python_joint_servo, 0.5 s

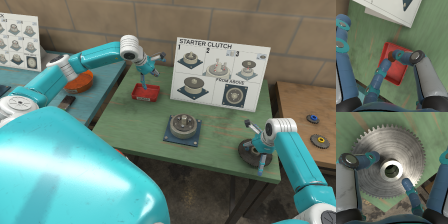R joints 64 55 -61 82 79 -71 96, 581 -277 41, 24 16 -96, 54 -84 0, 52, tips 0 -33 123, 96 0 109, 0 33 123, -96 0 109. L joints 62 52 -41 103 -124 88 -40, 576 240 169, 54 -5 -84, -7 -100 2, 7, tips 0 10 123, 76 0 121, 0 -11 123, -76 0 121. Torso joints 438. Base. Camera -4 -297 756, 54 43 -73, 62 -78 0
right.servo_j([1.123, 0.951, -1.057, 1.440, 1.374, -1.237, 1.683])
right.gripper.move(0.052)
right.move_thumb(0.000, -0.033, 0.123)
right.move_index(0.096, 0.000, 0.109)
right.move_middle(0.000, 0.033, 0.123)
right.move_ring(-0.096, 0.000, 0.109)
left.servo_j([1.085, 0.907, -0.713, 1.803, -2.166, 1.539, -0.706])
left.gripper.move(0.007)
left.move_thumb(0.000, 0.010, 0.123)
left.move_index(0.076, 0.000, 0.121)
left.move_middle(0.000, -0.011, 0.123)
left.move_ring(-0.076, 0.000, 0.121)
torso.move(0.438)
base.move(0.000, 0.000, 0.000)

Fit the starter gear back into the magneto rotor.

right.servo_j([1.117, 0.947, -1.059, 1.434, 1.370, -1.230, 1.681])
right.gripper.move(0.041)
right.move_thumb(0.000, -0.027, 0.123)
right.move_index(0.097, 0.000, 0.108)
right.move_middle(0.000, 0.028, 0.123)
left.gripper.move(0.000)
left.move_thumb(0.000, 0.002, 0.119)
left.move_index(0.075, 0.000, 0.122)
left.move_middle(0.000, 0.002, 0.117)
left.move_ring(-0.075, 0.000, 0.122)
